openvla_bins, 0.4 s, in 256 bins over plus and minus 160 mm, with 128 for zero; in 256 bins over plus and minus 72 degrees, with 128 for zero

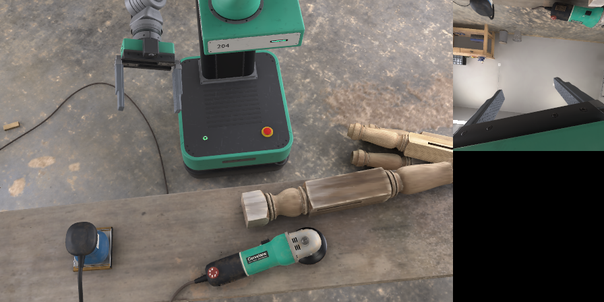R -164 -98 992, 8 96 -28, 94 2 34, 110. Camera 1243, 0 -42 -91

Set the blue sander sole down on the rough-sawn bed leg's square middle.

94 160 145 137 71 140 255
